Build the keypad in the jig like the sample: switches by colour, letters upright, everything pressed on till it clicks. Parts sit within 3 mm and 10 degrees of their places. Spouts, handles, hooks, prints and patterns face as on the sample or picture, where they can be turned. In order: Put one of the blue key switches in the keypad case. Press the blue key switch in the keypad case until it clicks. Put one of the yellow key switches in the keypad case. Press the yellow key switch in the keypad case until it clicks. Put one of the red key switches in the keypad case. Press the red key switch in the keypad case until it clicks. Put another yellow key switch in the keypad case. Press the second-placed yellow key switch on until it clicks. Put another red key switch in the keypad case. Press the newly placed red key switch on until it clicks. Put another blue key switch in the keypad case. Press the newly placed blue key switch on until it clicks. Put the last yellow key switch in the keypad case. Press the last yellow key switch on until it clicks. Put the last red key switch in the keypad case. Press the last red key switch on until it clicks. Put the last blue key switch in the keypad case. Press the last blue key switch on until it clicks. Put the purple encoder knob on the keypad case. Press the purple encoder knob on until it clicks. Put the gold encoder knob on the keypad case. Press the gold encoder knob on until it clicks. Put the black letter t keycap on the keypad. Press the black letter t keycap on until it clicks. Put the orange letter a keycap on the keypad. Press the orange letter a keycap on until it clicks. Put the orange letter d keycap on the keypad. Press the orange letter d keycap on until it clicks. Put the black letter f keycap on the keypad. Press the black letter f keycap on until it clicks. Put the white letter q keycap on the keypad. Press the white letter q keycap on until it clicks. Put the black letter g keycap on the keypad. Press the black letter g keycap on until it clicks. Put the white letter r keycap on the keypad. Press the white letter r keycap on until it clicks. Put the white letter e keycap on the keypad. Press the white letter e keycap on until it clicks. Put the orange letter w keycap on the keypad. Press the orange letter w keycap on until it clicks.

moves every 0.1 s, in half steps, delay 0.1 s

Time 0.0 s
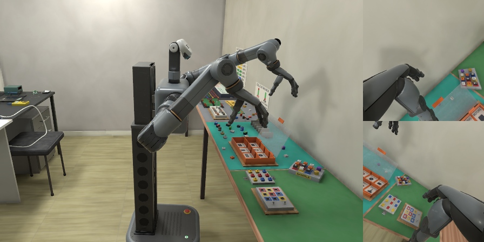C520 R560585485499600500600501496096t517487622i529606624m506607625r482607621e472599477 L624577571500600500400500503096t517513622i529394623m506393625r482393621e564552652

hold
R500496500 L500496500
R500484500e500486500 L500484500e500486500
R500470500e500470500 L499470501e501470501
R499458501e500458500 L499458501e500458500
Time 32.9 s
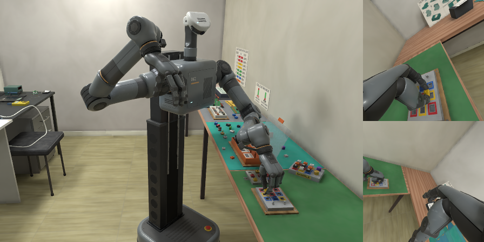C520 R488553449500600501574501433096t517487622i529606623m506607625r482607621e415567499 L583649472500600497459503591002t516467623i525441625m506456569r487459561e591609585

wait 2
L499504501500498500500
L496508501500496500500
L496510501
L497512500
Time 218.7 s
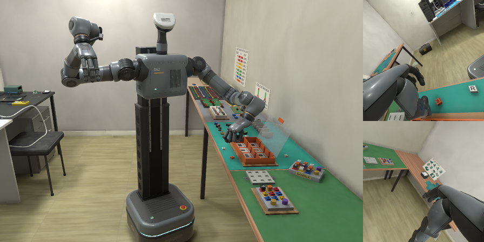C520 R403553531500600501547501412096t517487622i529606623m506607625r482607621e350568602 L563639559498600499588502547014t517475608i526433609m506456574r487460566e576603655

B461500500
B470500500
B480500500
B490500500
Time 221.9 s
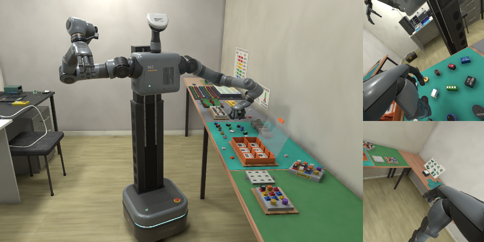C520 R393553548500600501547501412096t517487622i529606623m506607625r482607621e341568619 L588640650498600499595502532014t517475608i526433609m506456574r487460566e565590728

L545508597503506500500e493458536
L545508597503506500500e494454532
L545510597501506499500e497450527
L544510595501506499500e498460521
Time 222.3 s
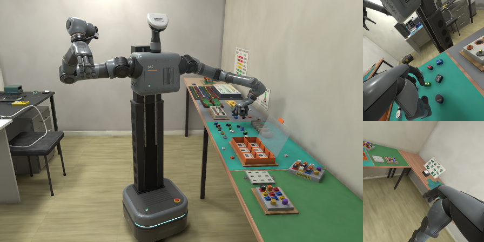C520 R393553548500600501547501412096t517487622i529606623m506607625r482607621e341568619 L598642671498600500596502528014t517475608i526433609m506456574r487460566e562583736

L544510595501506499500e502460514
L544510595500506500500e502466509
L545510594501506501500e506474500
L541512590503506500500e513472493
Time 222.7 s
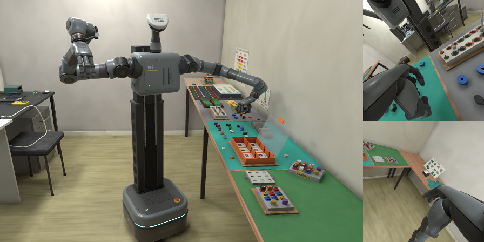C520 R393553548500600501547501412096t517487622i529606623m506607625r482607621e341568619 L609644695498600499597502523014t517475608i526433609m506456574r487460566e562573740

L536510578501506499500e510478493
L530508565501504499500e509494492
L518506543501504499500
L510504523
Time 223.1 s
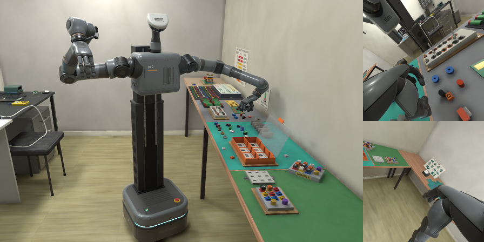C520 R393553548500600501547501412096t517487622i529606623m506607625r482607621e341568619 L616646710498600500598502520014t517475608i526433609m506456574r487460566e564570739

L505502512
hold
hold
hold
L500506506
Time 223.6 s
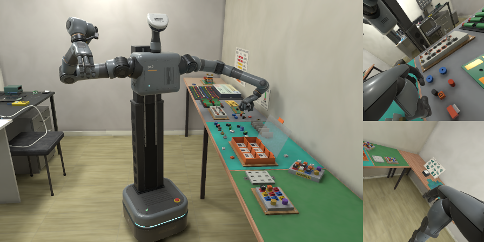C520 R393553548500600501547501412096t517487622i529606623m506607625r482607621e341568619 L617647713499600500598501518014t517475608i526433609m506456574r487460566e564571738

L500512511
L500522521500498500500
L500530527
L498536524
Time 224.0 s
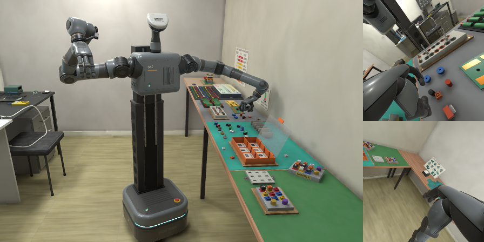C520 R393553548500600501547501412096t517487622i529606623m506607625r482607621e341568619 L617649716499600500598501519014t517475608i526433609m506456574r487460566e564572738

L499536517
L500526508
L500516503
L500508500
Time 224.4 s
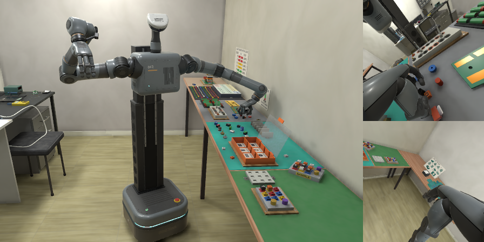C520 R393553548500600501547501412096t517487622i529606623m506607625r482607621e341568619 L617657720498600500598502519014t517475608i526433609m506456574r487460566e564576737

L499502499500498500500
hold
L500500500
hold
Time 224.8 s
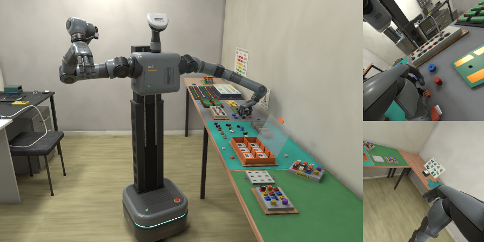C520 R393553548500600501547501412096t517487622i529606623m506607625r482607621e341568619 L617658720498600500598501520014t517475608i526433609m506456574r487460566e564577737

hold
L500500500500502489500
L499502501501502475500
L496504501501500472500e471468543
L497508500500500476500
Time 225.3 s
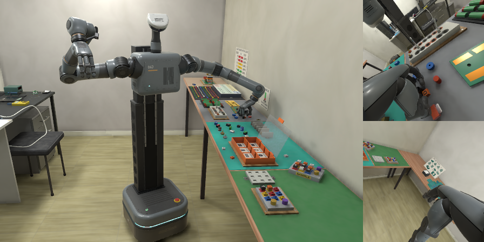C520 R393553548500600501547501412096t517487622i529606623m506607625r482607621e341568619 L617658720513599501597487519014t517475608i526433609m506456574r487460566e559572743

L500512500501500486500
L500512500500500494500
hold
L500502500
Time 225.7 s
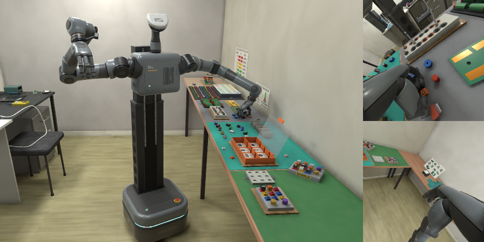C520 R393553548500600501547501412096t517487622i529606623m506607625r482607621e341568619 L617660720519598501596481519014t517475608i526433609m506456574r487460566e557572746

Lm500500501
hold
hold
L501502501499500517500t500497499i500502500
L501500501499500531500t500495499i500505500
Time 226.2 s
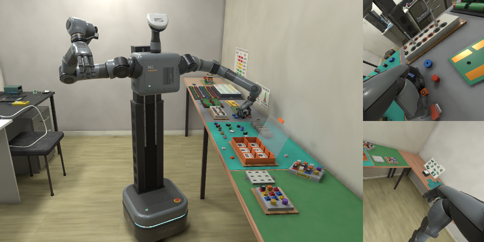C520 R393553548500600501547501412096t517487622i529606623m506607625r482607621e341568619 L617660720518598501597483519014t517475608i526433609m506456575r487460566e559573744

L504498499499500523500t500495500
L501500499500500508500i500505500
Li500505500
Lt500499500i500505500
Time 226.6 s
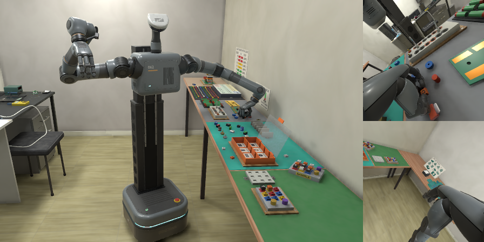C520 R394553548500600501547501412096t517487622i529606623m506607625r482607621e341568619 L617660720504600500598496519007t518470608i525438609m506456575r487460566e562575739

L500500500t500503499i500505500
Li500505500
Lt500500499i500500499
Lt500495499i500501499m500500498r500500499
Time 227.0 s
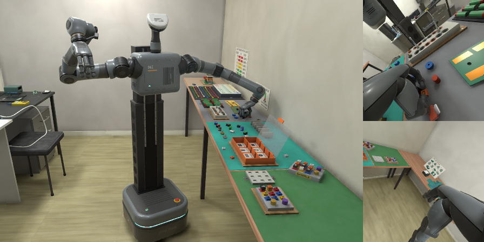C520 R393553548500600501547501412096t517487622i529606623m506607625r482607621e341568619 L617660720504600500598496519005t517472607i525444609m506456575r487460566e562576739

Li500501498m500500497r500500497
hold
Lt501496499i500504498m500500497r500500497
Lm500500497r500500497
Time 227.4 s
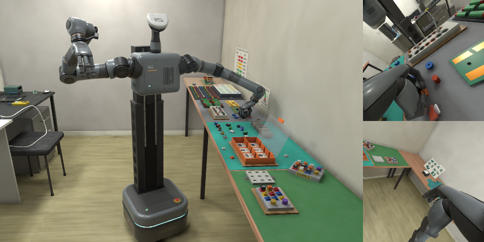C520 R393553548500600501547501412096t517487622i529606623m506607625r482607621e341568619 L617660720504600500598496519004t517470607i525443608m506456572r487460564e562576739

L500492500t500496499m500500497
L499482499m500500497r500500497
L497468494500496500500
L495456488500492500500t501495498m500500497r500499498
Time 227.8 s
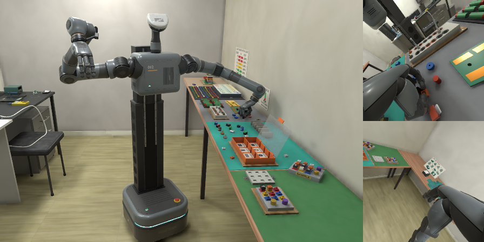C520 R393553548500600501547501412096t517487622i529606623m506607625r482607621e341568619 L617658720504600500598496519004t517470608i525443608m506456569r487460561e562574740

L487454474500486500500i500502500m500500497
L479460457500480500500t500499501i500499502m500500507r500500507e489472518
L472472434500478500500t500497501i500502502
L465484415501476501500t499496501i499503501
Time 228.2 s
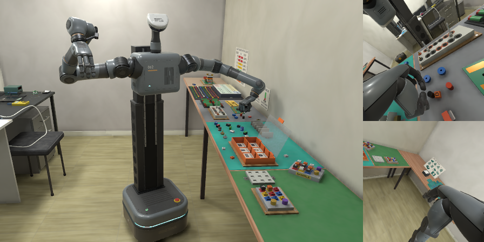C520 R393553548500600501547501412096t517487622i529606623m506607625r482607621e341567619 L614648712505600501595495531000t518465607i525446608m506456570r487460563e559568744

L462492405500476503500t500496501m500500503
L469494428499482501500t500496500i500502500r500500501
L486498470t500496500
Lt500499499
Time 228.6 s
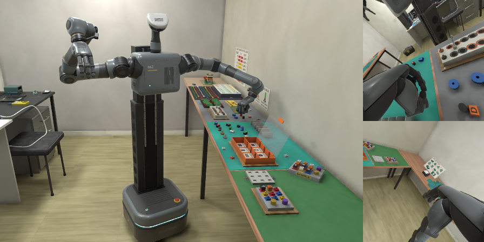C520 R393553548500600501547501412096t517487622i529606623m506607625r482607621e341568619 L607646696504600502590496544000t517462608i524449609m506456575r487460566e558568745

Lt500498499i500503499m500500498r500500498
L503500506500502500500t500500499i500502499
L505502514500508500500t500505501i500495500r500500499
L510508534500518503500t500511500i501486500m500500501r500500501
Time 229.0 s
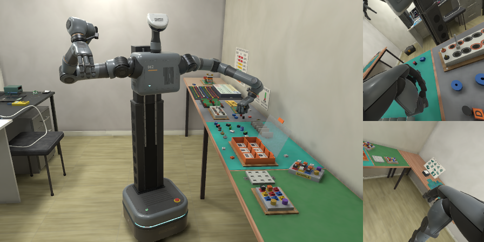C520 R393553549500600501547501412096t517487622i529606623m506607625r482607621e341568619 L607647696503600502590496544000t517461608i524450609m506456574r487460565e558568745

L517516560498530504500t500513501i501484501r500500502
L524520576500538506500t500510501i501488500
L526524579500540506500t500505500
L521526567500534506500
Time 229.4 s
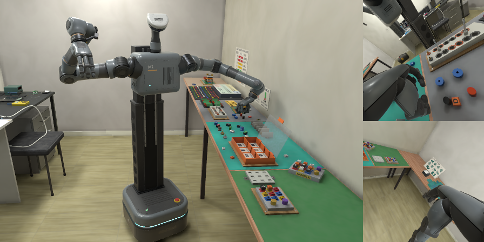C520 R393553548500600501547501412096t517487622i529606623m506607625r482607621e341568619 L610649708501600500597499525011t517473608i526434610m506456574r487460567e560570743

L514528544500524503500
L509526524501514501500
L502520511
L500514503501502499500
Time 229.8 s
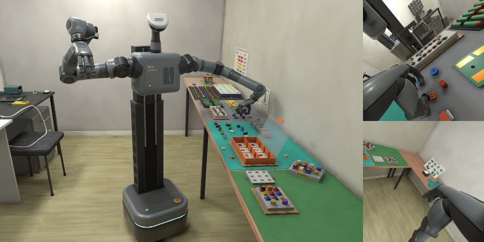C520 R393553548500600501547501412096t517487622i529606623m506607625r482607621e341568619 L613655718498600500600502506014t517475608i526432609m506456574r487460567e563573739

hold
hold
hold
hold
hold
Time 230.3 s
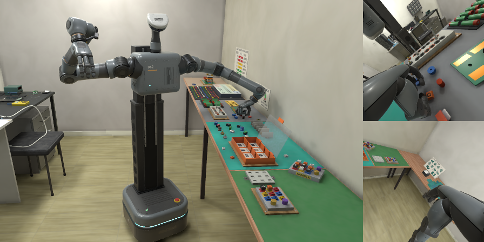C520 R393553548500600501547501412096t517487622i529606623m506607625r482607621e341568619 L613657719498600500600502505014t517475608i526432609m506456575r487460567e563574739

L503502503499500487500
L504506507495500474500e473472536
L502510509496500471500
L502512509497500476500
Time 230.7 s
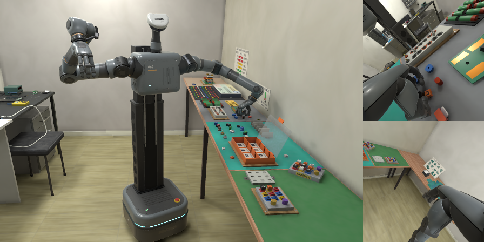C520 R393553548500600501547501412096t517487622i529606623m506607625r482607621e341567619 L615658719510599499599490506014t517475608i526432609m506456575r487460567e560571742

L501514504499500487500
L503512500
L501508499
hold
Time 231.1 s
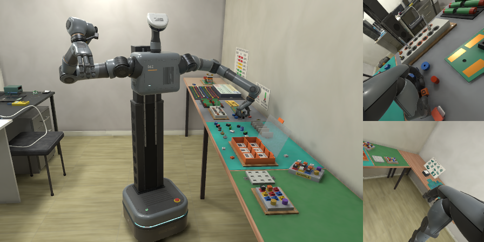C520 R393553548500600501547501412096t517487622i529606623m506607625r482607621e341567620 L615661720519598498598482506014t517475608i526432609m506456575r487460567e557570746

hold
hold
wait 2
L500502500
L500504500499500499500
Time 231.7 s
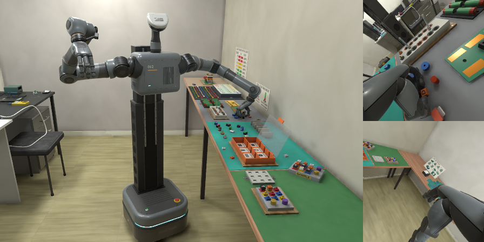C520 R393553548500600501547501412096t517487622i529606623m506607625r482607621e341567620 L615661720518598498598482506014t517475608i526433609m506456575r487460567e557570746

Li500499501
L501504499
hold
hold
hold
